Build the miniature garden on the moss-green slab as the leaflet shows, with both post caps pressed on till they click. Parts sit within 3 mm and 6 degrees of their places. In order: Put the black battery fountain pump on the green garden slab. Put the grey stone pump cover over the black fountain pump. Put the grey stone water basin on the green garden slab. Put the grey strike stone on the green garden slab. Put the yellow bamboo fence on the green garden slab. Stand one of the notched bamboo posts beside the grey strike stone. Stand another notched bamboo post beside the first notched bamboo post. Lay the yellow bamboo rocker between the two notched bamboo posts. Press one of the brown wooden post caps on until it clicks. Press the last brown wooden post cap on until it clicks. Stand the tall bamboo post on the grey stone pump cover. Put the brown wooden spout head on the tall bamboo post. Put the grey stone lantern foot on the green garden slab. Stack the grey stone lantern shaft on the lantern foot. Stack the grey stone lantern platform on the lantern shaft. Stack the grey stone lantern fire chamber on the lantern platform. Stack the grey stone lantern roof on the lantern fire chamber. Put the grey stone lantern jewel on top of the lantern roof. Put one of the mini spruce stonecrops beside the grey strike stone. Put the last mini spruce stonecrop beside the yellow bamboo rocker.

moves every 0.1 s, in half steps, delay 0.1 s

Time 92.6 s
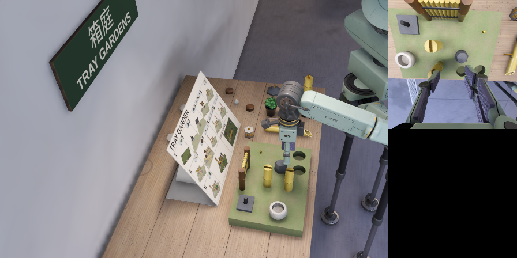C544 R553773493503600498525501597054e634737462

R496540612501502492500
R496542612500502490500e421498503
R497540609498500491500e410504505
R496542612499500493500e395518506
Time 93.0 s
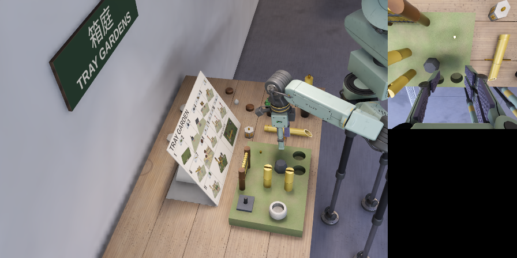C544 R553781517510599497526501596054e621733464

R498540614499502493500e390514515
R496542612501502492500e380522525
R496538608499502493500e386518533
R495536601501502494500e392524541
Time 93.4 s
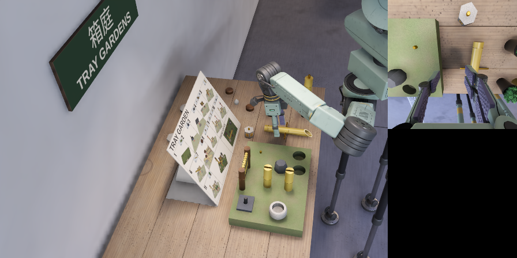C544 R553790542516599495527500596054e597735468

R497530581500500497500e412530536
R499520554502500499500e444520526
R499512531
hold
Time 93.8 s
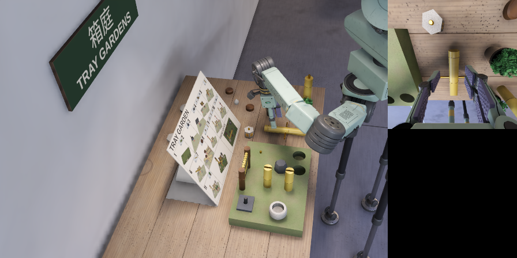C544 R553796557518598494528500596054e578740477

hold
R500500500
R500500500500500500500
hold
hold
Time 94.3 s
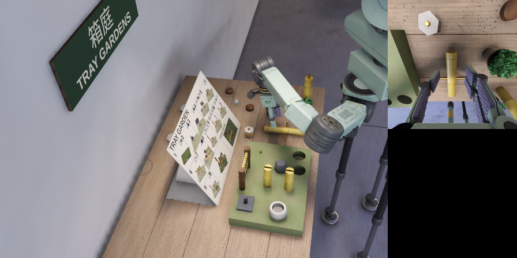C544 R553796558518598495528500596054e576740478

R500512500500500500488
R499526498
R500540500
R500546500500498500500
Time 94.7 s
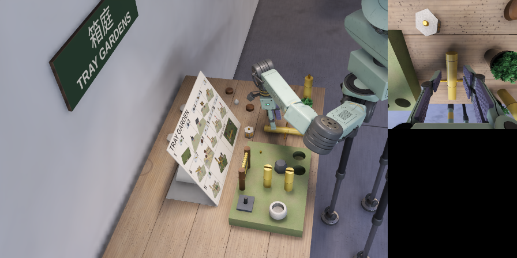C544 R552800558518598495528500596044e576741477

R500538500
R500524500500500500460
R500512500500500500460
R500504500500500500461
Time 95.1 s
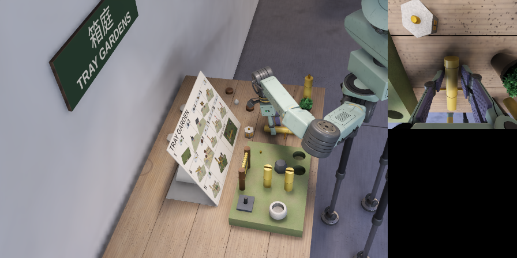C544 R553807558518598495527500596035e575744477

hold
hold
R499484498500502500500
R499464493500506500500
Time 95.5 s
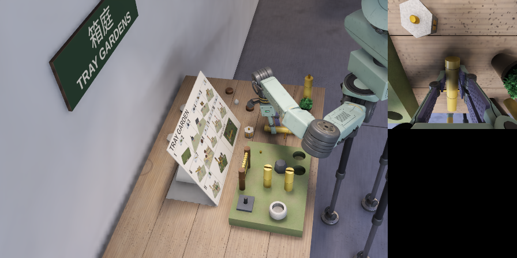C544 R553807558519598495528500596025e575744477

R498444466499522496500
R499432434495542491500
R499436414492556486500
R496444404489568483500e533484487
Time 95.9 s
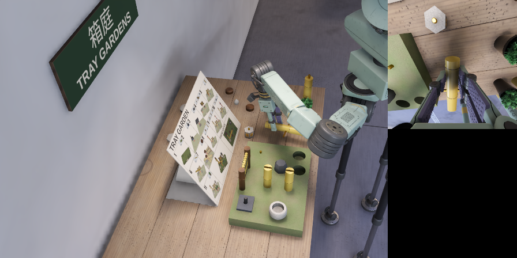C544 R552794548520597489548500588025e579742475

R495452402486572486500e548456493
R496454404486574488500e551460490
R497458406484574490500e557462491
R496462404481574492500e572456492
